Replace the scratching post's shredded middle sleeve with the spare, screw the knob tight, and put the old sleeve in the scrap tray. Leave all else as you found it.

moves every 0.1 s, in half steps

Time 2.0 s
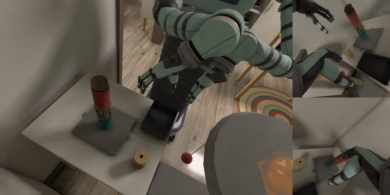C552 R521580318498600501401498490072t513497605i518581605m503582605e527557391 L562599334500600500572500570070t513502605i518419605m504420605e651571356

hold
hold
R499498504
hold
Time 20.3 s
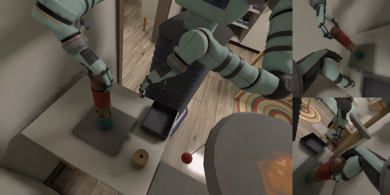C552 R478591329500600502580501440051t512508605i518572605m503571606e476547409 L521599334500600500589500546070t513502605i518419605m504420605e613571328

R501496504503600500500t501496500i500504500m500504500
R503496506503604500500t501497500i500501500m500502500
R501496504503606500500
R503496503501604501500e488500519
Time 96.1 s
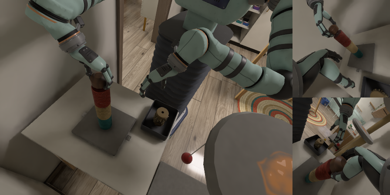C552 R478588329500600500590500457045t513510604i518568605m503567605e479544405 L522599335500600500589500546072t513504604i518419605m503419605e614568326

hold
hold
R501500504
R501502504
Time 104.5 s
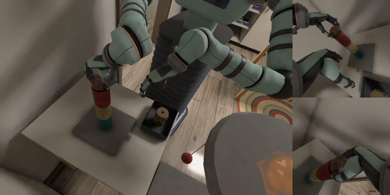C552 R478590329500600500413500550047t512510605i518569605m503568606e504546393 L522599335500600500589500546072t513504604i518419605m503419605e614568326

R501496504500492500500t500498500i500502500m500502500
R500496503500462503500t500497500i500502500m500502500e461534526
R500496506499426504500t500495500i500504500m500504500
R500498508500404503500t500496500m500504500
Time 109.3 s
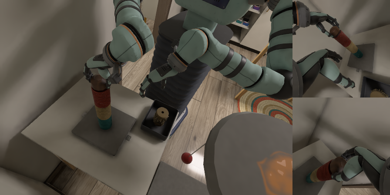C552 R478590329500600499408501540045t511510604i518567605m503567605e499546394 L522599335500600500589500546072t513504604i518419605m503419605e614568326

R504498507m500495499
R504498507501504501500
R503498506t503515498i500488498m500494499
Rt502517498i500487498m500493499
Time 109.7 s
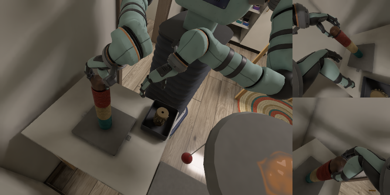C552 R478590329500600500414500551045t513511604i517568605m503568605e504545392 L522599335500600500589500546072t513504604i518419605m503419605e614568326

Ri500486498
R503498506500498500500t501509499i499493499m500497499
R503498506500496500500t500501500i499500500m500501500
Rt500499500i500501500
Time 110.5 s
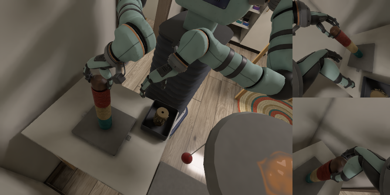C552 R478590329499600500404499527051t513508604i517572605m503571605e496552398 L522599335500600500589500546072t513504604i518419605m503419605e614568326

R500498508501398504500i500502500
R502498507501394504500i500501500m501502500
R501498504501394504500m501500500
R500498503503394503500
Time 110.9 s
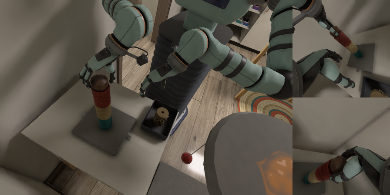C552 R479590330496600499408496460056t513505604i518574605m503574605e478556413 L522599335500600500589500546072t513504604i518419605m503419605e614568326

R499496501503394500500
R499494501504396499500t499500500
R499494501503396500500
R499494501503394500500
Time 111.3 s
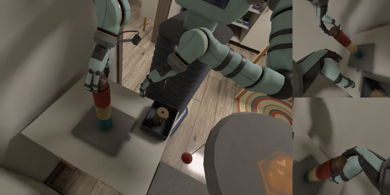C552 R479591330495600500475498403056t513505604i518574605m504574605e467553424 L522599335500600500589500546072t513504604i518419605m503419605e614568326

R497494500503394497500
R496492499503396494500
R497492497503396494500
R499494499503398494500
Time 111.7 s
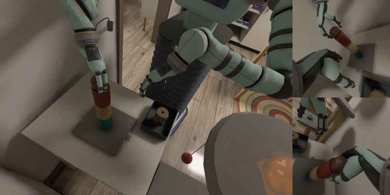C552 R478591330497600500552502414056t512505604i518574605m504574605e467550421 L522599335500600500589500546072t513504604i518419605m503419605e614568326

R500494497501404496500
R501494499500418497500
R504494501501452499500
R504496504501484499500
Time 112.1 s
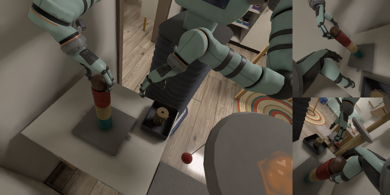C552 R478590329500600499589500455056t512505604i518574605m504574605e478543406 L522599335500600500589500546072t513504604i518419605m503419605e614568326

hold
R500496506
hold
Rt500501500i500499500
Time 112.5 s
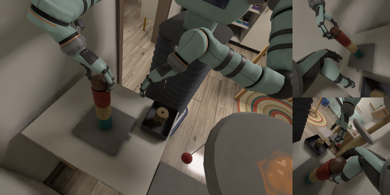C552 R478590330501600500591499458056t512505604i518574605m504574605e479543405 L522599335500600500589500546072t513504604i518419605m503419605e614568326

Rt500505500i500495500m500495500
R503496503500502503500
R501496504499504501500t500505500i500495500m500495500
R501496504500504500500t501500500i500499500m500499500
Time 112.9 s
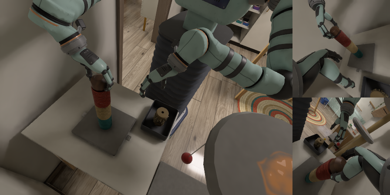C552 R478590329500600500590500456048t512508604i517569605m504569605e478544406 L522599335500600500589500546072t513504604i518419605m503419605e614568326

R501496504500510500500t501512499i500493499m500497499
R501496504500520500500t502526495i500484497m500492498
R501498504500546500500t503538489i499475495m500488497
R500498503500578500500t504535490i499477495
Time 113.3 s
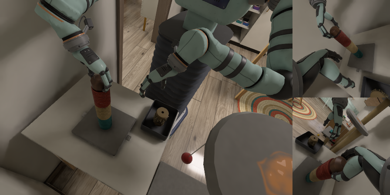C552 R478590329499600501575501434043t512511604i518568605m503567604e473547412 L522599335500600500589500546072t513504604i518419605m503419605e614568326

R501496504499594499500t504533491m500488498
R501496504499600499500t503527494i499481497m501491499
R501498504499602499500t503520496i500486498m501493499
R503498503500602500500t502514498i500489499m501495499
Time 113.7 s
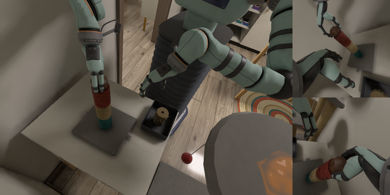C552 R478590330500600501508501400044t512512604i518568605m503568605e464548425 L522599335500600500589500546072t513504604i518419605m503419605e614568326

R503498503500602500500t502510499i500491499m500496499
R503498503499602501500t502507500i499493500m500496500
R503498503499602501500t503505500i499494500m500497500
R503498503501602501500t503507500i499492500m500495500
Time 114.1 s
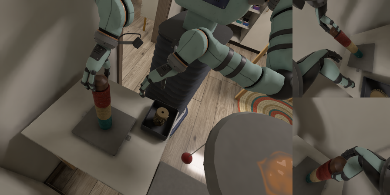C552 R478590329501600500444500417045t512511605i518569606m503569605e467548421 L522599335500600500589500546072t513504604i518419605m503419605e614568326

R500498503501602501500t503512499i499488499m500494499
R501498501501602501500t502519497i499484498m500491499
R503498503501602501500t501522496i499483497m501492498
R503496503503602503500i499484497
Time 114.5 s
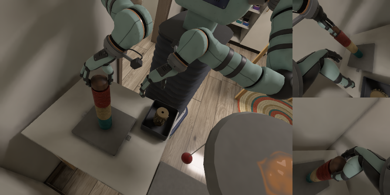C552 R478590329501600499401501489044t513511605i518568606m503567605e480549407 L522599335500600500589500546072t513504604i518419605m503419605e614568326

R503498503503588503500t501520497i499486498m501494499
R504498504501564501500t502518497i499488498
R501496504501550501500t503516498i499489499m500495499
R501492501500546500500t503514498i499490499e569488464
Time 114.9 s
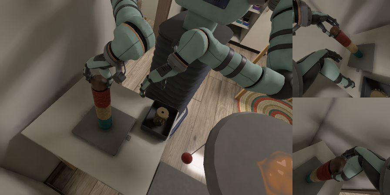C552 R478590329500600499407501537045t511511605i518568606m503568605e493546397 L522599335500600500589500546072t513504604i518419605m503419605e614568326

R501494504501540501500m500495499e576496468
R504498507504524501500t504513499
hold
R503498506t503514498
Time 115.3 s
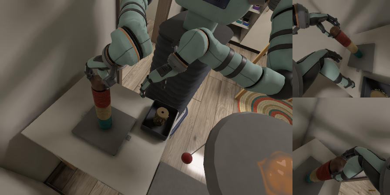C552 R478590329500600500414500551045t512511605i517568606m503568605e503544392 L522599335500600500589500546072t513504604i518419605m503419605e614568326

R503498506500498500500t503515498i500488498
Rt503516498m501494499
Rt502516498
Rt501511499i499491499m501496499
Rt500503500i500497500m500499500
R501498504501496499500t500499500i500501500m500501500
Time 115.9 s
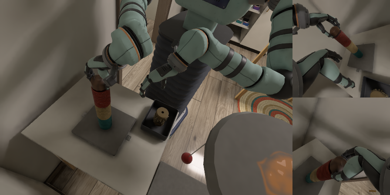C552 R478590329500600499413500550046t513510605i518569605m503569605e503545392 L522599335500600500589500546072t513504604i518419605m503419605e614568326

Rt500498500i500501500m500501500
R501496504500486500500t500498500i500502500m500502500
R501496504500450503500t500498500i500502500m500502500
R500498506500416503500t500496500i500504500m500504500e420556559
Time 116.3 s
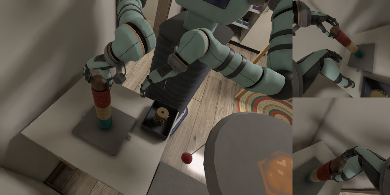C552 R478590329499600499403499525051t512508605i518572605m503571606e498551396 L522599334500600500589500546072t513504604i518419605m503419605e614568326

R500498508500400503500
R503498508501396504500i500501500
R502498507503394506500
R500498503503394503500
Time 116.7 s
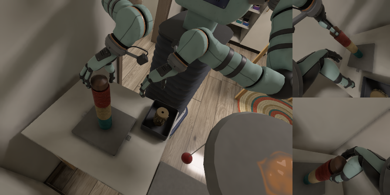C552 R479590330496600499409496459056t512505605i518574605m503574606e479556411 L522599335500600500589500546072t513504604i518419605m503419605e614568326

R500498503504394501500
R500496503504394501500
R499496501503394500500
R499496501504394499500
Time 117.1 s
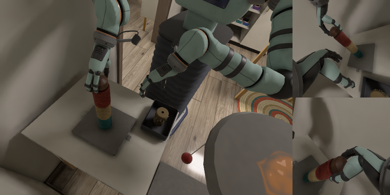C552 R479591330495600500476498403056t512505605i518573605m503574606e467553423 L522599335500600500589500546072t513504604i518419605m503419605e614568326

R497496503504394499500
R497494500503394497500
R499494499503394494500
R499494499503396494500
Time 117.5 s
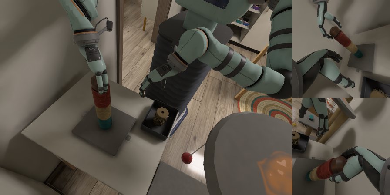C552 R478591330497600500545502411056t512505605i518573605m503574606e466550422 L522599335500600500589500546072t513504604i518419605m503419605e614568326

R499494499501402496500
R501496499501408496500
R504496501500436497500
R506494503500472500500
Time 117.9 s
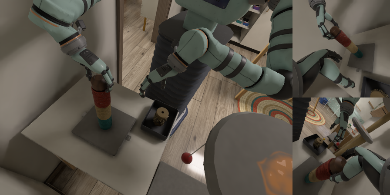C552 R478591329500600499590499457056t512505605i518573605m503574606e478544407 L522599335500600500589500546072t513504604i518419605m503419605e614568326

R501494504501494501500
hold
hold
R501498504500502500500i500499500m500499500
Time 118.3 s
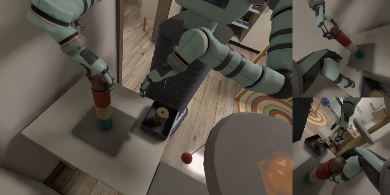C552 R478590329500600500591500458056t512505605i518573605m503574606e479543405 L522599335500600500589500546072t513504604i518419605m503419605e614568326

R503498503500504500500t500504500i500495500m500495500
R501496504500504500500
R501496504500506500500t500504500i500495500m500495500
R501496504500514500500t500504500i500496500m500496500
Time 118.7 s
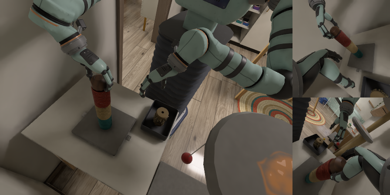C552 R478590329500600500589500454048t512508605i518569605m503569606e478544407 L522599335500600500589500546072t513504604i518419605m503419605e614568326

R501496504500528500500t501500500i500499500m500499500
R500498503500558500500t501514499i500491499m500496499
R499498504500586500500t503528494i499482497m501491498
R500496506500598500500t504538489i499476494m501488496
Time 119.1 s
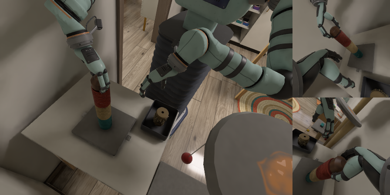C552 R478590329499600501556501417044t512511604i518568605m503567605e469548418 L522599335500600500589500546072t513504604i518419605m503419605e614568326

R503496506497602500500t504534491i499477495m501489497
R504496504497602500500t504529492i499478495m500487497
R504496504499602499500t503523495i499482497m500490498
R503498503499602499500t503516497i499487498m500493499
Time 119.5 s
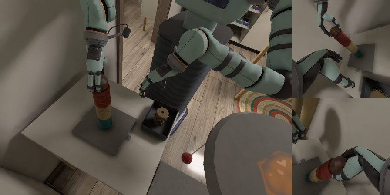C552 R478591330500600501482501402044t512512604i518568605m503568605e464547425 L522599335500600500589500546072t513504604i518419605m503419605e614568326

R503496503500602500500t503511499i499489499m501494499
R503496503500602500500t503508499i499492499m501495499
R503498503500602503500t502505500i499493500m500496500
R503496503500602503500t502505500
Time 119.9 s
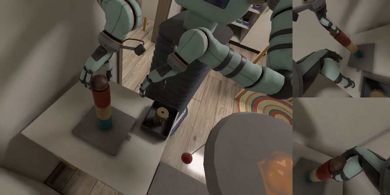C552 R478591330501600500424501435045t513510604i518569605m503568605e470548416 L522599335500600500589500546072t513504604i518419605m503419605e614568326

R504496501501604501500t501509499i499491499m500495499
R504496501501602501500t501515498i499487498m500493498
R503496503503598503500t501521496i499484497m501492498
R503496503503580503500t501521497
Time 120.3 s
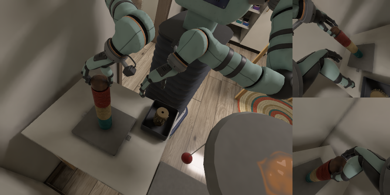C552 R478591329501600499400501505045t513510604i518567605m503566605e486548402 L522599335500600500589500546072t513504604i518419605m503419605e614568326

R504496504501558501500t502520497i499486498
R503494500499548501500t502518497i499487498m500494499e557484464
R500492500499546501500t502516498i499488499e577494463
R503496506501534501500t504515498i500489499e567498471
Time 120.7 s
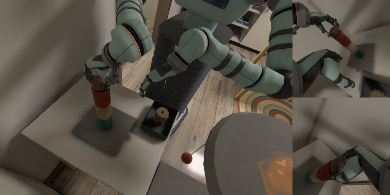C552 R478590329501600499412501547045t511510604i517567605m503567605e499546394 L522599335500600500589500546072t513504604i518419605m503419605e614568326

Ri500490499m501494499
Rt504514499i500490499m501495499
Rt503513499i499490499
Rt502512499i499491499
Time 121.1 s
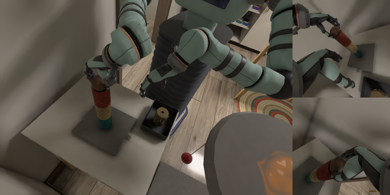C552 R478590329500600499413500550045t513510604i518568606m503567605e503545393 L522599335500600500589500546072t513504604i518419605m503419605e614568326

Rt501506500i500496500m500498500
Rt499500500i501500500m499500500
R504498504500496500500t500499500i500501500m500501500
R503498506500494500500t500498500i500501500m500502500
R500496503500470500500t500498500i500502500m500502500e469524520
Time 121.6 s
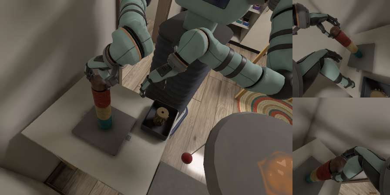C552 R478591329500600500412500548048t512508605i518570606m503569606e502547393 L522599335500600500589500546072t513504604i518419605m503419605e614568326

R500496503500432503500t500496500i500503500m500503500
R502498507500406503500i500504500m501505500
R502498510501398504500t500498500
R502498507501396504500i500501500m501502500
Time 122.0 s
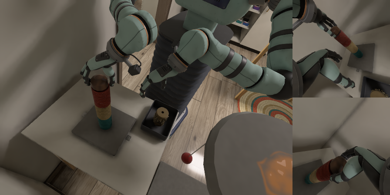C552 R479590329498600499400498497055t512505605i518573606m503573606e486556406 L522599335500600500589500546072t513504604i518419605m503419605e614568326

R500498503503394503500
R500498503503394503500
R500496503504394501500
R499496501504394499500
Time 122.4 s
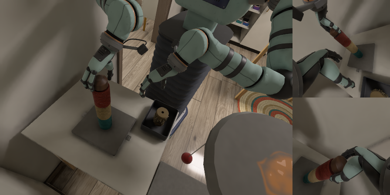C552 R479591330495600500440497420056t512505605i518574606m504574606e471555420 L522599335500600500589500546072t513504604i518419605m503419605e614568326

R499496501503394500500
R499494501503394500500
R497494500503396497500
R496492499503396494500
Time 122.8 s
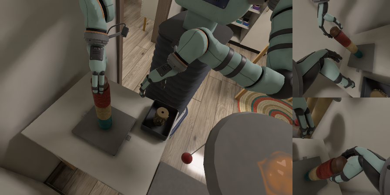C552 R479591330495600500506500400056t512505605i518574606m504574606e465551425 L522599335500600500589500546072t513504604i518419605m503419605e614568326

R496494499503396494500
R499494499503398494500
R501494499501404496500
R503494500500418497500
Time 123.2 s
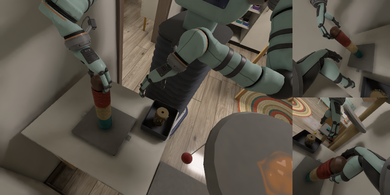C552 R478591330499600500580500440056t512505605i518574606m504574606e473547413 L522599335500600500589500546072t513504604i518419605m503419605e614568326

R504496501501454499500
hold
hold
hold
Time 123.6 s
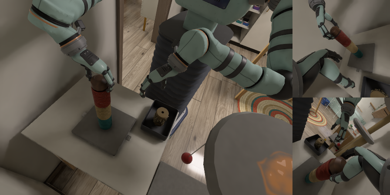C552 R478591329500600500591500458056t512505605i518574606m504574606e479543405 L522599335500600500589500546072t513504604i518419605m503419605e614568326

R500496506
Rt500501500m500499500
Rt500505500i500496500m500495500
R503496503500502500500
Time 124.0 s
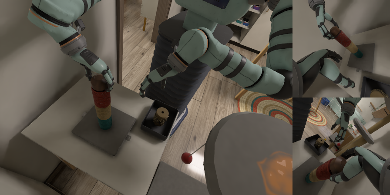C552 R478591329500600500591500458056t512505605i518574606m504574606e479543405 L522599335500600500589500546072t513504604i518419605m503419605e614568326

R501496504500504500500t500505500m500495500
R501496504500506500500t500499500i500496500m500496500
R501496504500512500500t501502500i500499500m500499500
R501496504500520500500t502517498i499490499m500495499
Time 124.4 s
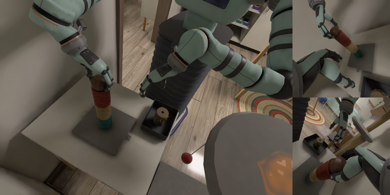C552 R478590329500600500589500454048t512508605i518569606m504569606e477544407 L522599335500600500589500546072t513504604i518419605m503419605e614568326

R500498503500546500500t503531493i499481496m500490497
R500498503500580500500t504537489i499477494m500487496
R501498504497598500500t503533491i499479496m500489497
R501496504497600500500t502530492i499480496m500488497
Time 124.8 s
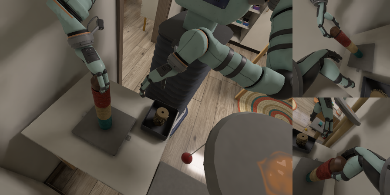C552 R478591329499600501560501420044t513511604i518568605m503567605e467549420 L522599335500600500589500546072t513504604i518419605m503419605e614568326

R503496503499602499500t501524495i500484497m500490498
R503498503499602499500t501517497i500488498m500492499
R503498503500602500500t501512498i500491499m501494499
R503498503500602500500t501508499i499493499m501495499
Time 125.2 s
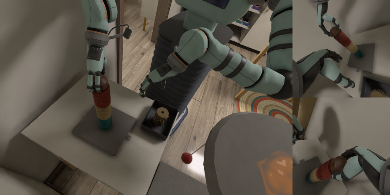C552 R478591330500600501478501402044t511512604i518569605m503568605e464547424 L522599335500600500589500546072t513504604i518419605m503419605e614568326

R501496501499602501500t501505500i499495500m501495500
R501496501500602503500i499494500m500494499
R501496504500604503500t502511499i499491499m500493499
R501498504501604501500t502517497i499487498m500492498
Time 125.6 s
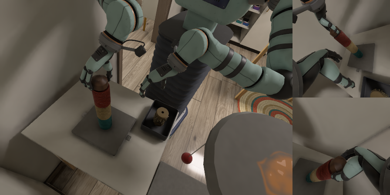C552 R478591329501600499416501446045t512510604i518569605m504568605e472549414 L522599335500600500589500546072t513504604i518419605m503419605e614568326

R503498503501602501500t501521496i499485498m500490498
R503496503501602501500m500491498
R503496503503586503500t501519497i500487498
R503496503503564503500t501517498i500489499m501493499
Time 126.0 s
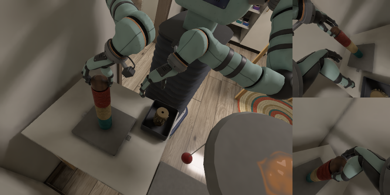C552 R478591329501600499401501516044t512511604i518568605m503567605e488547400 L522599335500600500589500546072t513504604i518419605m503419605e614568326

R503494503501550501500t501516498i500490499
R501492501499548501500t502514498i499491499m501494499e572490463
R501496504500538500500t502513499i499491499e570498471
R504498507503518500500t505512499i499492499
